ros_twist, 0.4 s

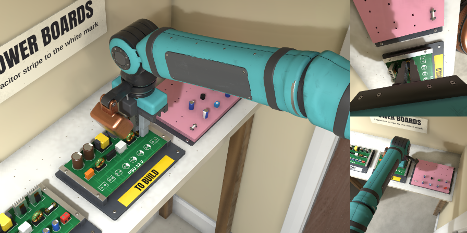R 759 57 25, 0 0 -100, -99 -14 0, 9. Camera 173 539 873, 48 -48 -73, -68 -73 3

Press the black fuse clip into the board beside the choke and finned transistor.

twist: {linear: {x: 0.000, y: 0.000, z: 0.001}, angular: {x: 0.00, y: 0.00, z: 0.00}}
gripper: {position: 0.024}
